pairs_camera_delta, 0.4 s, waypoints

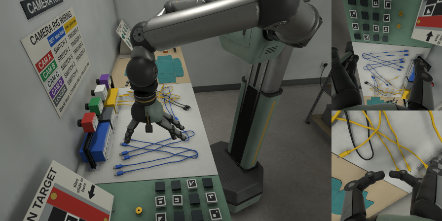R -186 -197 1414, -8 79 61, -65 42 -63, 8, tips 0 -13 129, 23 97 134, 0 12 130, -23 101 130. L -48 86 632, 5 78 62, -100 7 -2, 126, tips 0 76 145, 23 -102 129, 0 -74 147, -23 -102 129. Base. Camera 791, -5 -78 -62

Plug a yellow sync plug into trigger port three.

R: position x=-39 y=+16 z=-13 rotation rx=-0.1 ry=-13.1 rz=-10.8 grip=+1 thumb thumb_x=+0 thumb_y=+0 thumb_z=+0 index index_x=+0 index_y=+6 index_z=-5 middle middle_x=+0 middle_y=+0 middle_z=+0 ring ring_x=+0 ring_y=+1 ring_z=-1 | L: position x=+0 y=+0 z=+0 rotation rx=+0.1 ry=+0.0 rz=+0.0 thumb thumb_x=+0 thumb_y=+0 thumb_z=+0 index index_x=+0 index_y=+0 index_z=+1 ring ring_x=+0 ring_y=+0 ring_z=+1 | base forward=+0 left=+0 turn_left=+0.0
